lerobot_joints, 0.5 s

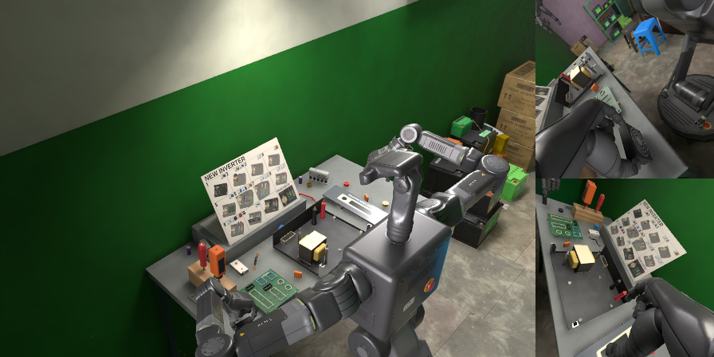R joints 67 98 -58 107 116 -66 -34, 355 -440 273, 0 0 -100, 76 65 0, 49, tips 15 3 124, 15 90 125, 6 44 75, -10 40 66, -22 39 59. L joints 56 74 -76 109 112 -61 -76, 324 274 68, 0 -1 -100, 13 99 -1, 35, tips 15 -12 124, 15 -80 125, 6 -44 66, -10 -40 58, -21 -40 53. Torso joints 363. Base. Camera -497 940 1375, 59 -56 -57, -69 -72 -1
{"right_j1.pos": 66.9, "right_j2.pos": 98.4, "right_j3.pos": -57.8, "right_j4.pos": 106.8, "right_j5.pos": 115.7, "right_j6.pos": -66.1, "right_j7.pos": -34.0, "right_grip.pos": 51, "right_thumb_x.pos": 15.4, "right_thumb_y.pos": 3.0, "right_thumb_z.pos": 124.1, "right_index_x.pos": 14.8, "right_index_y.pos": 90.1, "right_index_z.pos": 125.3, "right_middle_x.pos": 5.9, "right_middle_y.pos": 43.7, "right_middle_z.pos": 74.5, "right_ring_x.pos": -10.0, "right_ring_y.pos": 40.1, "right_ring_z.pos": 65.8, "right_little_x.pos": -21.6, "right_little_y.pos": 38.7, "right_little_z.pos": 59.5, "left_j1.pos": 55.8, "left_j2.pos": 73.7, "left_j3.pos": -75.7, "left_j4.pos": 108.6, "left_j5.pos": 112.3, "left_j6.pos": -61.3, "left_j7.pos": -76.1, "left_grip.pos": 37, "left_thumb_x.pos": 14.6, "left_thumb_y.pos": -11.8, "left_thumb_z.pos": 124.5, "left_index_x.pos": 15.5, "left_index_y.pos": -80.4, "left_index_z.pos": 125.4, "left_middle_x.pos": 6.2, "left_middle_y.pos": -43.6, "left_middle_z.pos": 65.6, "left_ring_x.pos": -9.6, "left_ring_y.pos": -40.4, "left_ring_z.pos": 58.2, "left_little_x.pos": -21.4, "left_little_y.pos": -40.4, "left_little_z.pos": 53.1, "t1.pos": 362.5, "forward.pos": 0.0, "left.pos": 0.0, "turn_left.pos": 0.0}

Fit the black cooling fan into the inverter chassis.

{"right_j1.pos": 66.8, "right_j2.pos": 98.5, "right_j3.pos": -57.8, "right_j4.pos": 106.8, "right_j5.pos": 115.7, "right_j6.pos": -66.0, "right_j7.pos": -34.0, "right_grip.pos": 51, "right_thumb_x.pos": 15.4, "right_thumb_y.pos": 3.3, "right_thumb_z.pos": 124.2, "right_index_x.pos": 14.9, "right_index_y.pos": 90.0, "right_index_z.pos": 125.3, "right_middle_x.pos": 5.7, "right_middle_y.pos": 43.9, "right_middle_z.pos": 74.7, "right_ring_x.pos": -10.0, "right_ring_y.pos": 40.0, "right_ring_z.pos": 65.7, "right_little_x.pos": -21.4, "right_little_y.pos": 38.6, "right_little_z.pos": 59.6, "left_j1.pos": 61.9, "left_j2.pos": 60.6, "left_j3.pos": -73.9, "left_j4.pos": 108.2, "left_j5.pos": 105.6, "left_j6.pos": -63.2, "left_j7.pos": -57.7, "left_grip.pos": 21, "left_thumb_x.pos": 17.3, "left_thumb_y.pos": -42.6, "left_thumb_z.pos": 118.4, "left_index_x.pos": 18.2, "left_index_y.pos": -51.6, "left_index_z.pos": 118.5, "left_middle_x.pos": 6.2, "left_middle_y.pos": -44.0, "left_middle_z.pos": 62.8, "left_ring_x.pos": -9.7, "left_ring_y.pos": -41.3, "left_ring_z.pos": 56.8, "left_little_x.pos": -21.2, "left_little_y.pos": -41.0, "left_little_z.pos": 51.6, "t1.pos": 362.6, "forward.pos": 0.1, "left.pos": 0.0, "turn_left.pos": 0.0}
